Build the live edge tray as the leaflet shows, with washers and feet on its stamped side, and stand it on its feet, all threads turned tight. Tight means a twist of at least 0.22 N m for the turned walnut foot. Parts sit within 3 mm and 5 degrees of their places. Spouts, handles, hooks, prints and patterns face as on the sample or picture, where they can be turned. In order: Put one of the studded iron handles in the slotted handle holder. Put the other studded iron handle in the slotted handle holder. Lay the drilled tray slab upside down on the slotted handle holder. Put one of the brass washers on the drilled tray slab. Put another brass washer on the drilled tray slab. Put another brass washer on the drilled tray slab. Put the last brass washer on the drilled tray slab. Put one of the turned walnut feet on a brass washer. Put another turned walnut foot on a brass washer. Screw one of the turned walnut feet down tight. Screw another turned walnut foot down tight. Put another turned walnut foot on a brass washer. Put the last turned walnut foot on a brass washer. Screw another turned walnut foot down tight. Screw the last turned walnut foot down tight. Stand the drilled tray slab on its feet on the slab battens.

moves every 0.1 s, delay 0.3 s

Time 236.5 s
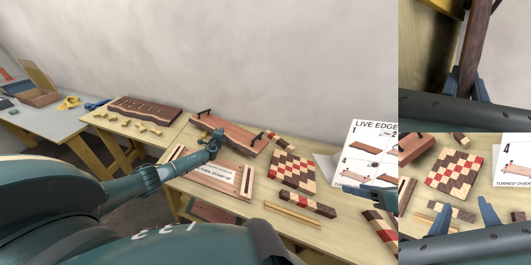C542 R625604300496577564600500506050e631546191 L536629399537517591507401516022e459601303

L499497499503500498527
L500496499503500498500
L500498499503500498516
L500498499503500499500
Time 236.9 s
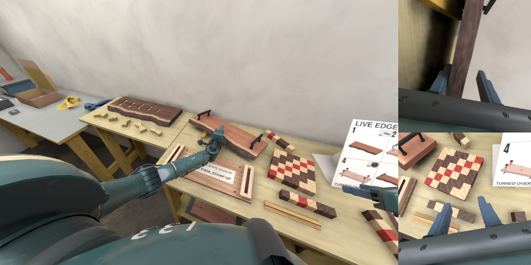C542 R625604300496577564600500506050e631546191 L537628399538513592506401512054e460601303

L500499500503500499518
L500499500502500499500
L500498500502500499500
hold
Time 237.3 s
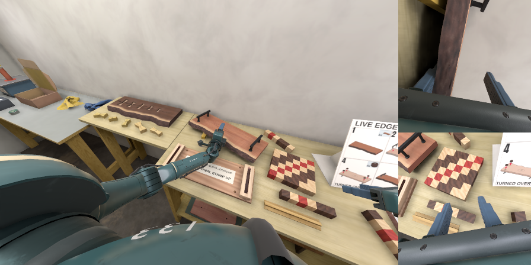C542 R625604300496577564600500506050e632546191 L537627399538508592503400507083e460601303

hold
hold
L499499498499500501500
L498500494498500501500
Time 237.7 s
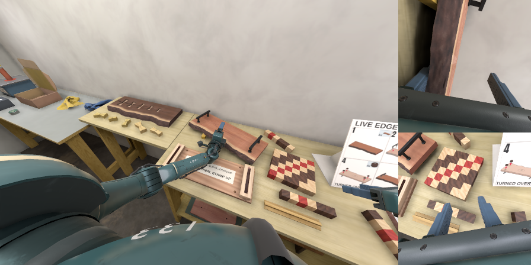C542 R625604300496577564600500506050e632546191 L537627399538505592502400505093e460601303

L495501489496500502500
L493501485495500503500
L493502483494499503500
L493502483493499503500
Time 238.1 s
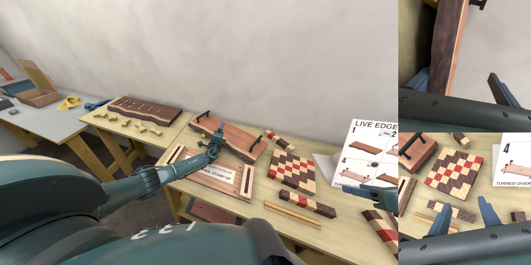C542 R625604300496577564600500506050e631546191 L536627397538507592503400506093e459602302

L493501483492500503500
L493500483492500503500
L493500481493500503500
L494499481494501503500
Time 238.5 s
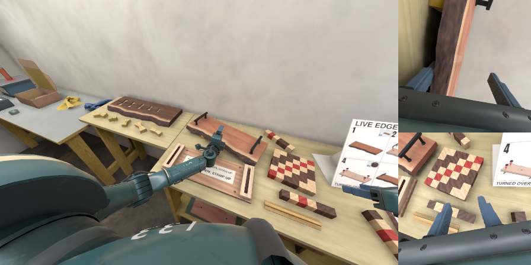C542 R625604300496577564600500506050e631546191 L533628391537516592506401515093e453605298

L493495481495500502500
L492491482495500502500e483498501
L492484482495500502500e482495503
L493477483495500502500e485495504
